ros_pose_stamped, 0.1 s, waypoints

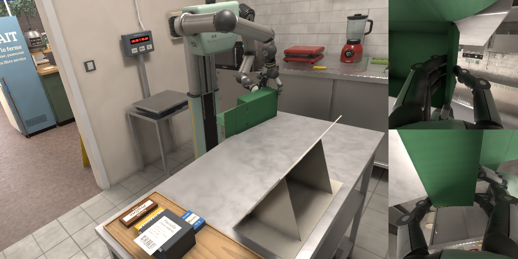R 413 124 1015, -5 18 -98, -100 0 5, 75, tips 0 -48 145, 23 78 145, 0 45 147, -23 78 145. L 387 130 943, 95 -17 -25, 18 98 -1, 4, tips 0 8 144, 23 -15 148, 0 -14 147, -23 -14 146. Base. Camera 1393 -991 1516, -78 45 -44, 55 83 -11
right_pose: {position: {x: 0.4134, y: 0.1241, z: 1.0154}, orientation: {x: -0.701, y: 0.707, z: 0.084, w: 0.047}}
right_gripper: {position: 0.0751}
right_thumb: {thumb_x: 0.0000, thumb_y: -0.0479, thumb_z: 0.1449}
right_index: {index_x: 0.0230, index_y: 0.0776, index_z: 0.1450}
right_middle: {middle_x: 0.0000, middle_y: 0.0449, middle_z: 0.1465}
right_ring: {ring_x: -0.0230, ring_y: 0.0780, ring_z: 0.1448}
left_pose: {position: {x: 0.3871, y: 0.1300, z: 0.9425}, orientation: {x: 0.069, y: 0.787, z: -0.057, w: 0.610}}
left_gripper: {position: 0.0043}
left_thumb: {thumb_x: 0.0000, thumb_y: 0.0076, thumb_z: 0.1444}
left_index: {index_x: 0.0230, index_y: -0.0152, index_z: 0.1476}
left_middle: {middle_x: 0.0000, middle_y: -0.0144, middle_z: 0.1468}
left_ring: {ring_x: -0.0230, ring_y: -0.0142, ring_z: 0.1458}
base: {forward: 0.0000, left: 0.0000, turn_left: 0.000}

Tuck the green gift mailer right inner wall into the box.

right_pose: {position: {x: 0.4131, y: 0.1212, z: 1.0152}, orientation: {x: -0.701, y: 0.706, z: 0.084, w: 0.047}}
right_gripper: {position: 0.0604}
right_thumb: {thumb_x: 0.0000, thumb_y: -0.0471, thumb_z: 0.1459}
right_index: {index_x: 0.0230, index_y: 0.0975, index_z: 0.1330}
right_middle: {middle_x: 0.0000, middle_y: 0.0299, middle_z: 0.1454}
right_ring: {ring_x: -0.0230, ring_y: 0.0980, ring_z: 0.1328}
left_pose: {position: {x: 0.3871, y: 0.1304, z: 0.9424}, orientation: {x: 0.069, y: 0.786, z: -0.056, w: 0.612}}
left_gripper: {position: 0.0000}
left_thumb: {thumb_x: 0.0000, thumb_y: -0.0022, thumb_z: 0.1399}
left_index: {index_x: 0.0230, index_y: -0.0046, index_z: 0.1436}
left_middle: {middle_x: 0.0000, middle_y: -0.0056, middle_z: 0.1439}
left_ring: {ring_x: -0.0230, ring_y: -0.0105, ring_z: 0.1444}
base: {forward: 0.0000, left: 0.0001, turn_left: 0.000}
